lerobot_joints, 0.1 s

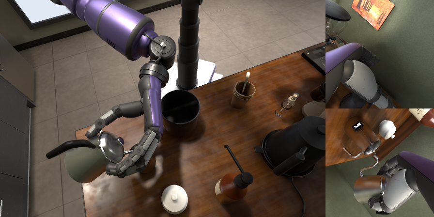R joints 97 -1 -105 81 17 -75 -7, 973 85 235, 86 -52 0, 47 79 -39, 89, tips 27 28 218, 37 144 219, 8 143 220, -22 137 213, -48 151 191. L joints 10 96 30 144 55 -99 160, 612 605 516, 92 -10 -37, -5 -99 13, 168, tips 26 19 216, 37 -182 218, 7 -183 219, -22 -184 213, -49 -181 180. Torso joints 472. Camera 1045 343 721, -45 -28 -85, -41 91 -8
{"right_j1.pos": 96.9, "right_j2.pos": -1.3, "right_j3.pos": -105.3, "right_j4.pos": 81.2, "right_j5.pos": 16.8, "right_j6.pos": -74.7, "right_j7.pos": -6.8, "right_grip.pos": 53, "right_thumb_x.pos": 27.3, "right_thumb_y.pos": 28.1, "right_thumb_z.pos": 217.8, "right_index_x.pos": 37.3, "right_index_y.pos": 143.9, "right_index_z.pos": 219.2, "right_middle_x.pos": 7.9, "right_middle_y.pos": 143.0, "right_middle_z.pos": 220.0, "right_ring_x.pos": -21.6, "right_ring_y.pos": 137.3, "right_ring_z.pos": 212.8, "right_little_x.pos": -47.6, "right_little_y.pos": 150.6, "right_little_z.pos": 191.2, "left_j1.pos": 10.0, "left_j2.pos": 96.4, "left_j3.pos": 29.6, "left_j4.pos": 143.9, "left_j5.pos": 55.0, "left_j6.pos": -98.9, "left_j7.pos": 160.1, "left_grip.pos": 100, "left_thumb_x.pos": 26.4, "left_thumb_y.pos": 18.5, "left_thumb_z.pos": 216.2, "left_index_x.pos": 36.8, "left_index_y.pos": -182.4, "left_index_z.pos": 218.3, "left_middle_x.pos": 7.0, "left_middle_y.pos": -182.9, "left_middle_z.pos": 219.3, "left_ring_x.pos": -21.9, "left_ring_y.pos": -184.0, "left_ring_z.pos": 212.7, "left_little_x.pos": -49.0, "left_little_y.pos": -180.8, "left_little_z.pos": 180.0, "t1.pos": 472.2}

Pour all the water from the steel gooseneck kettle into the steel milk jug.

{"right_j1.pos": 95.5, "right_j2.pos": -1.0, "right_j3.pos": -104.1, "right_j4.pos": 81.3, "right_j5.pos": 15.3, "right_j6.pos": -75.2, "right_j7.pos": -7.9, "right_grip.pos": 44, "right_thumb_x.pos": 26.4, "right_thumb_y.pos": 55.1, "right_thumb_z.pos": 213.7, "right_index_x.pos": 35.9, "right_index_y.pos": 126.7, "right_index_z.pos": 217.7, "right_middle_x.pos": 7.8, "right_middle_y.pos": 131.6, "right_middle_z.pos": 218.3, "right_ring_x.pos": -21.7, "right_ring_y.pos": 137.4, "right_ring_z.pos": 212.8, "right_little_x.pos": -47.6, "right_little_y.pos": 150.7, "right_little_z.pos": 191.2, "left_j1.pos": 9.8, "left_j2.pos": 95.9, "left_j3.pos": 29.3, "left_j4.pos": 144.3, "left_j5.pos": 54.4, "left_j6.pos": -99.1, "left_j7.pos": 160.2, "left_grip.pos": 100, "left_thumb_x.pos": 26.3, "left_thumb_y.pos": 18.5, "left_thumb_z.pos": 216.2, "left_index_x.pos": 36.9, "left_index_y.pos": -182.3, "left_index_z.pos": 218.3, "left_middle_x.pos": 7.0, "left_middle_y.pos": -182.9, "left_middle_z.pos": 219.3, "left_ring_x.pos": -21.9, "left_ring_y.pos": -184.0, "left_ring_z.pos": 212.7, "left_little_x.pos": -49.1, "left_little_y.pos": -180.7, "left_little_z.pos": 180.0, "t1.pos": 476.5}
